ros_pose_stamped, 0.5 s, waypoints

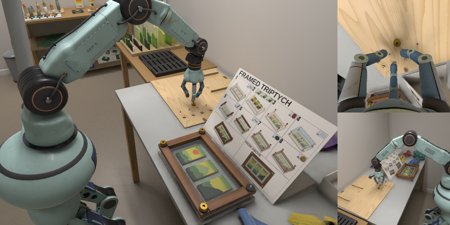R 570 113 873, -1 0 -100, 57 -82 0, 34, tips 0 -25 147, 22 13 147, -22 12 146. Base. Camera 63 -712 1478, 34 73 -59, 91 -42 -1
pose: {position: {x: 0.5705, y: 0.1129, z: 0.8727}, orientation: {x: -0.955, y: -0.298, z: 0.004, w: 0.000}}
gripper: {position: 0.0341}
thumb: {thumb_x: 0.0000, thumb_y: -0.0250, thumb_z: 0.1469}
index: {index_x: 0.0219, index_y: 0.0125, index_z: 0.1470}
middle: {middle_x: -0.0216, middle_y: 0.0124, middle_z: 0.1465}
base: {forward: 0.0000, left: 0.0000, turn_left: 0.000}

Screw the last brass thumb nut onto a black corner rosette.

pose: {position: {x: 0.5859, y: 0.1266, z: 0.8394}, orientation: {x: -0.920, y: -0.391, z: -0.001, w: -0.001}}
index: {index_x: 0.0221, index_y: 0.0120, index_z: 0.1470}
middle: {middle_x: -0.0221, middle_y: 0.0130, middle_z: 0.1464}
base: {forward: 0.0001, left: -0.0001, turn_left: 0.000}
